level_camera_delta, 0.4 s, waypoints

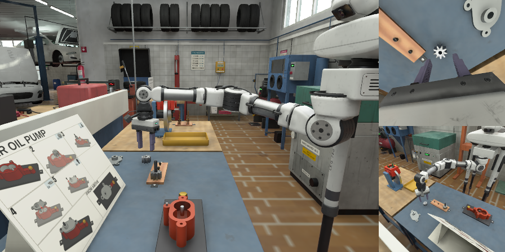R -182 315 973, 0 100 0, -88 0 47, 52. Base. Camera 383, 0 23 97, 100 0 0

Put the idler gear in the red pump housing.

R500534492500499499500 B500500500
